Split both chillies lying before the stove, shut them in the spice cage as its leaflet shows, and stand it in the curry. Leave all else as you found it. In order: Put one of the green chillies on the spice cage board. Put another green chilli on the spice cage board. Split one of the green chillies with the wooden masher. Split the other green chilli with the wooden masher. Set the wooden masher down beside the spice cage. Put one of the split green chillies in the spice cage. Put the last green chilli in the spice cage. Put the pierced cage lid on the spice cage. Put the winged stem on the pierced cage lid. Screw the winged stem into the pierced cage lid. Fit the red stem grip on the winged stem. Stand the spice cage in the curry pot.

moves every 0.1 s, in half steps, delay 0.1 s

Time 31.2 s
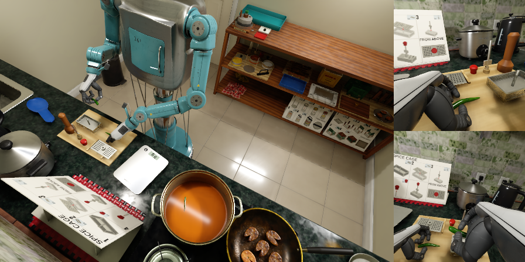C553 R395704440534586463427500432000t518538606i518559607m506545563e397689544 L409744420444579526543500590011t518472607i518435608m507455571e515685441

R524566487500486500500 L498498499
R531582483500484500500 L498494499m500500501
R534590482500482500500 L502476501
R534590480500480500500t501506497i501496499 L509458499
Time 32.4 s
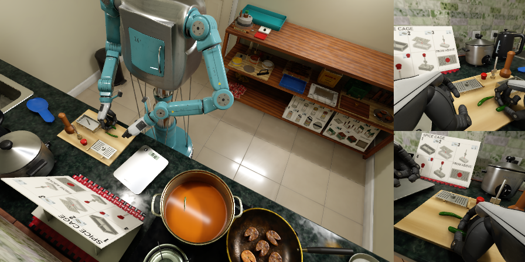C553 R408743434542586472445500417000t518538606i519560608m506545563e398690540 L434724415445578531550500586011t518472607i518435608m507456574e544672428

R500500500t500498500i500502500 L573466485502508501500
R500498500t500498500i500503500 L553476489502506501500
Rt500495500i500504500m500500501 L527488495
R499494502t500492501i499505500m500499505
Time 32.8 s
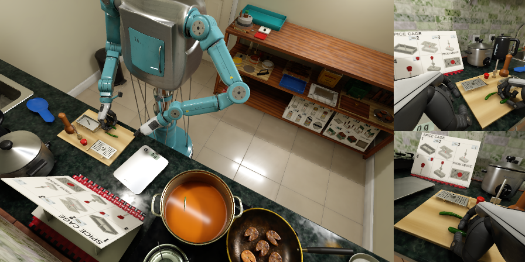C553 R408744434542586472445500417002t518537606i519562608m506545563e398690540 L451717412446577535555500583011t518472607i518435608m507456574e558659425

R497476501i499503500m500500506 L500500500
R496456501m500500506
R487440506m500500506
R479432512t500499500m500499505
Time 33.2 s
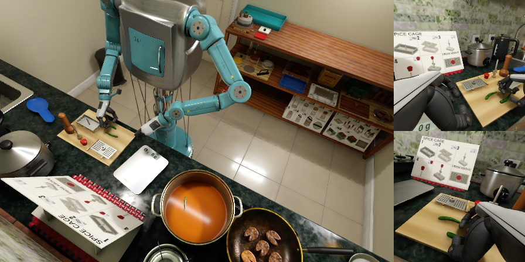C553 R407737434542586472445500417011t518529607i518565608m506545569e398690541 L451716412446577535555500583011t518472607i518435608m507456574e559658425

R476438515m500499504e465488515
R479452512
R487472506
R495490502
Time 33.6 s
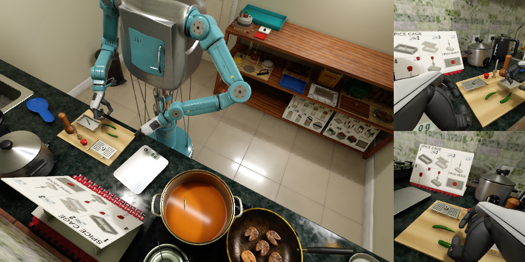C553 R403726437542586472444500417011t518529606i518565608m506544574e392688544 L451716412446577535555500583011t518472607i518435608m507456574e559658425

hold
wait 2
Rt500497504i499504506m500500504
Rt500487514i500517515m499502521
Rt501473518i502531517m498522543
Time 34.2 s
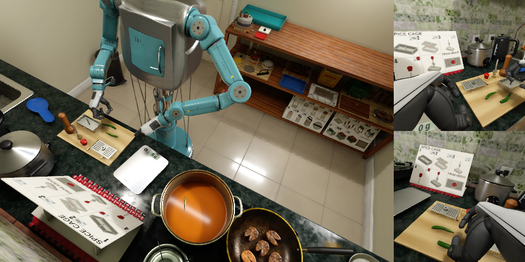C553 R402725437542586472445500417012t518528607i518566609m506544575e391688544 L451716412446577535555500583011t518472607i518435608m507456574e559658425

Rt500468513i505533510m500555545
Rt498472504i505523502m501554530
Rt497483499i505510499m502543510
Ri503503499m501520500
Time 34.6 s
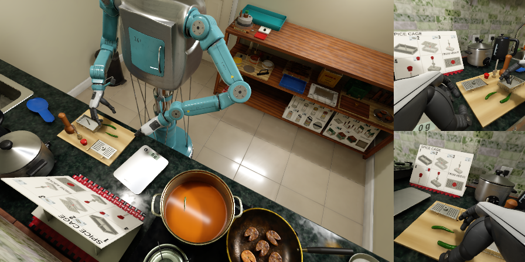C553 R402725437542586472445500417083t518497625i521602625m505586625e391688544 L451716412446577535555500583011t518472607i518435608m507456574e559658425

hold
hold
R498496499t500503501i500501500m500499500
R485480495502498505500t500510501i500496500m500493500
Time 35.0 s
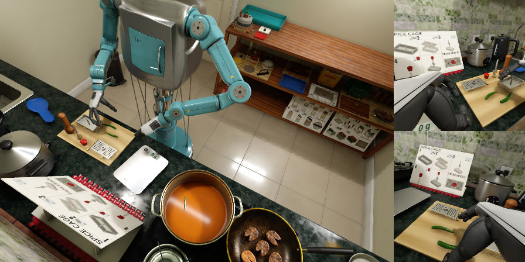C553 R402725437542586472445500417096t516488623i524602626m506606625e391688544 L451716412446577535555500583011t518472607i518435608m507456574e559658425

R467460491505494510500t500511501i500491500m500487501
R448442486507492515500t500512500i500490499m500487500
R435434481510490519500t499511499i500491499m500488500
R423440479513488524500t499511500i500490500m500488500
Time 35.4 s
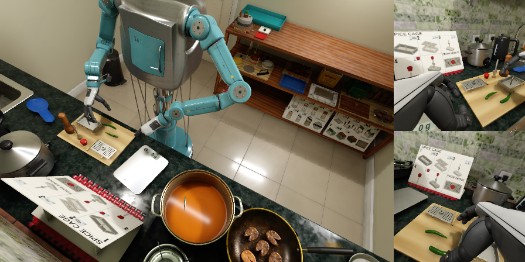C553 R396718436537590476447499415080t516500625i523593626m506595625e385686540 L451716412446577535555500583011t518472607i518435608m507456574e559658425

R417448477512486526500t500514500i500487500m500488500
R413454476514484526500t500507500i500487500m500488500
R411458475514484526500t500505500i500495500m500495500
R409468474513486528500t500503500i500496500m500495500
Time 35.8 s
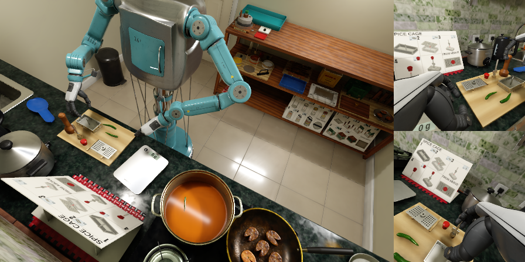C553 R378707431522597488456498410052t515513624i523580625m506581625e371679530 L451716412446577535555500583011t518472607i518435608m507456574e559658425

R411482477513486528500t500503500
R426498480511488523500t500504500
R446510485507492515500t500502500i500498500
R471510492503496510500t500506499i500496499m500496499
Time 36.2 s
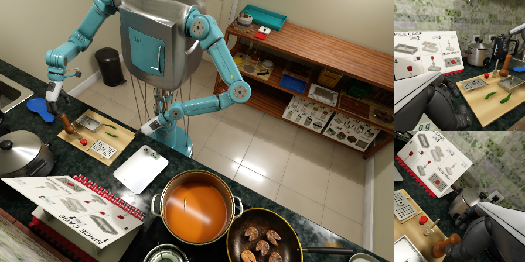C553 R360703427504600498466500406045t515516624i523576625m506576625e362671521 L451716412446577535555500583011t518472607i518435608m507456574e559658425

Rt500501500i500499500m500499500
Ri500501500
Rm500502501
Rm500501500
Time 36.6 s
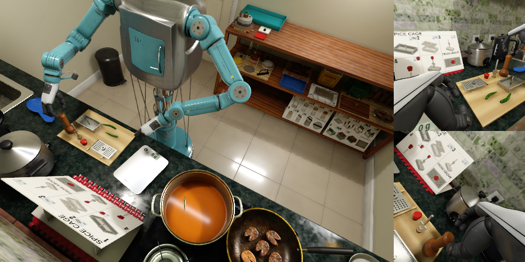C553 R356704426500600500468500405040t515520624i523574625m506574625e361670520 L451716412446577535555500583011t518472607i518435608m507456574e559658425

hold
R500512500
R502530501
R502554501
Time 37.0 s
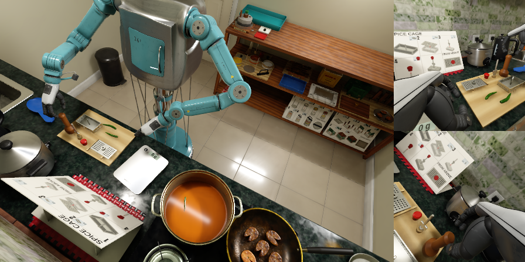C553 R356705426500600500468500405042t515519624i523575625m506575625e361671520 L451716412446577535555500583011t518472607i518435608m507456574e559658425

R500574500
R500580500t500505500i500495500m500495500
R502576501t500511500i500489500m500489500
R500562500500500500500t500512500i500489500m500488500
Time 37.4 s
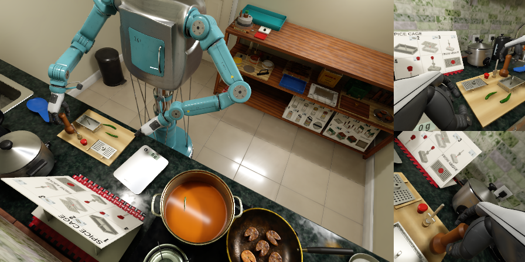C553 R356720426500600500468500405038t515521624i523573625m506573625e365674521 L451716412446577535555500583011t518472607i518435608m507456574e559658425

R500546500t500502500i500498500m500499500
R501526498t501508498i500496499m500496499
R500510500t502518494i499492497m500492496
Rt503530489i498485495m499485494
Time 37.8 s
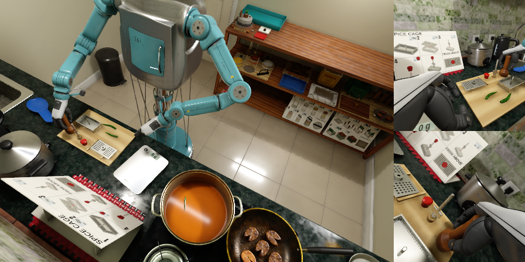C553 R356729426500600500468500405022t515529624i524565625m506566625e368676521 L451716412446577535555500583011t518472607i518435608m507456574e559658425

Rt503529488i498487496m499486494
hold
R500500500t503529488i498487496m500486494
Rt502528488
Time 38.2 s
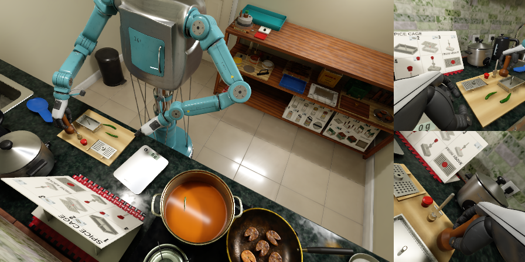C553 R356729426500600500468500405016t516532623i523563624m505564624e368676521 L451716412446577535555500583011t518472607i518435608m507456574e559658425

R500498500t502527489
R500496500t502525490i499488496m500487495
R503480499t502523491i499489497m500488496
R504458499t501522492i499490497m500489496
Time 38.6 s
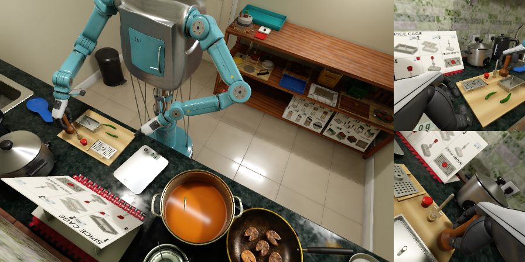C553 R356728426500600500468500405017t516532624i523563624m506564624e368676521 L451716412446577535555500583011t518472607i518435608m507456574e559658425

R525446502t501521492i499491497
R557450505t501519493i499492497m500490496
R584456508t501518494
R596458511t500517494i499493498m500491496
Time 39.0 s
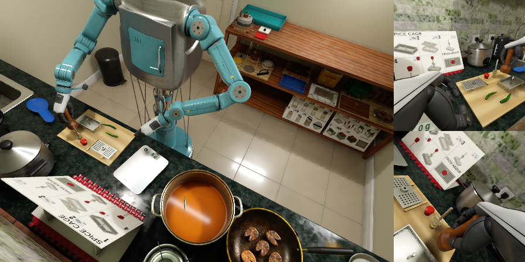C553 R364718426500600500468500405017t516532624i524563624m506564625e368676522 L451716412446577535555500583011t518472607i518435608m507456574e559658425

R597462509
R598468505e528516482
R597484496
R595508483t501519493m499490496
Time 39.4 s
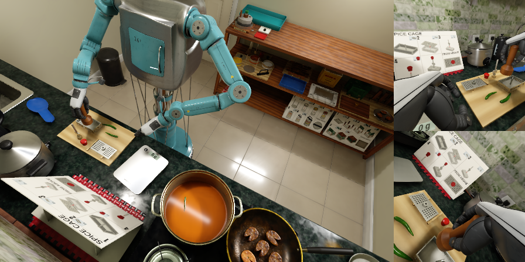C553 R382711428500600500468500405017t515532624i524563625m507564625e373680521 L451716412446577535555500583011t518472607i518435608m507456574e559658425

R593528471
R589540465
R577538468i498492497
R561530477
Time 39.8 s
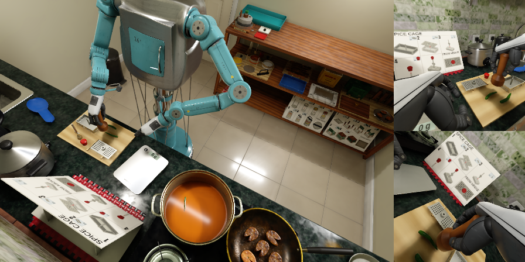C553 R402716423500600500468500405017t516532624i524563625m506564625e385684513 L451716412447577535555500583011t518472607i518435608m507456574e559658425

R537518485
R515508493t501520493 L500500500
Rt502521492i499491497m500489495
R500500500
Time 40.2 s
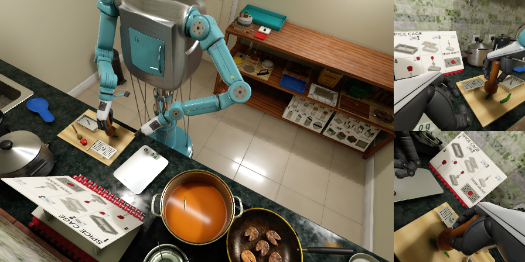C553 R411720419500600500468500405017t516532624i524563624m506564625e391685510 L451716412446577535555500583011t518472607i518435608m507456574e559658425

hold
R500508500
R499526502
R499536502
R500532500
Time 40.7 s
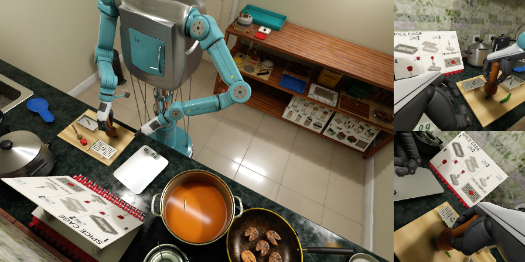C553 R411721419500600500468500405017t516532623i524563624m506564624e392686510 L451716412446577535555500583011t518472607i518435608m507456574e559658425

R500524500
R500522500
R501528503
R501536504t502524491i498491498
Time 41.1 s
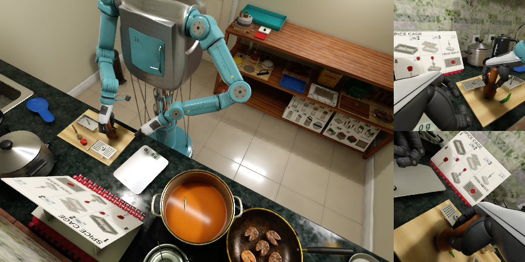C553 R411726419500600499468499405017t516532623i524562624m506564624e392686511 L451716412446577535555500583011t518472607i518435608m507456574e559658425

R500538506t503526490i498491497m499489496
Rt503528489i498492497m499488496
hold
hold
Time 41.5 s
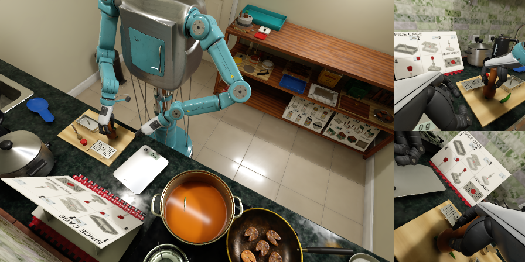C553 R411728418500600498468498405017t515530624i523559623m506563623e393686511 L451716412446577535555500583011t518472607i518435608m507456574e559658425

R499534508
R499536510
hold
R499532510
R499510510e495500502
R497486514e489498502
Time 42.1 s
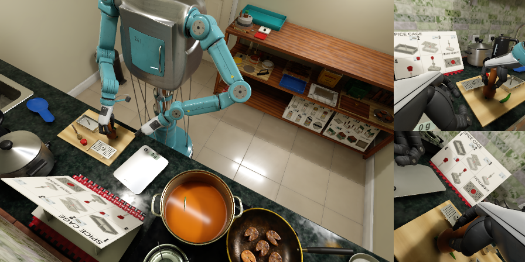C553 R411727418500600498468498405017t515530624i523559623m505563623e393686511 L451716412446577535555500583011t518472607i518435608m507456574e559658425

R492468529
R487458548t502526490m500488496
R482478568t502525491i499493498
R482502570t502524491m500489496
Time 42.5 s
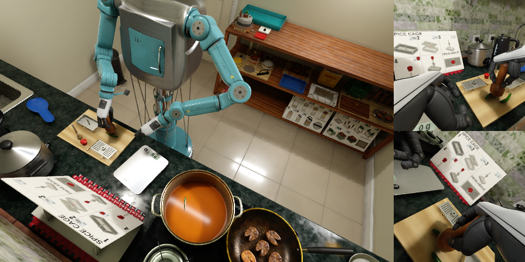C553 R409722426500600500468500405017t516530624i523560623m505564624e389686515 L451716412446577535555500583011t518472607i518435608m507456574e559658424

R488524547t501523491
R496534518t501522492i499494498m500490496
R499534502t501520493m500490497
R501528498i499495498
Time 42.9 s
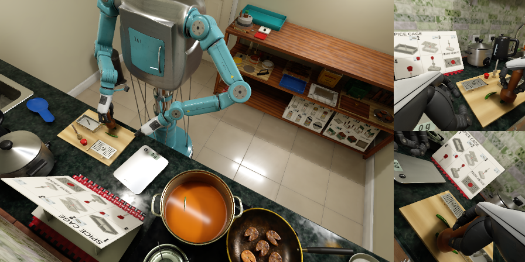C553 R407726434500600500468500405017t516530624i523560624m505564624e386687525 L451716412446577535555500583011t518472607i518435608m507456574e559658425

R499530502t501520493m500491497
R501536504i499496499m500492498
R501538504t502523492i499496499m500492498
Rt502527490i499494498m500490497
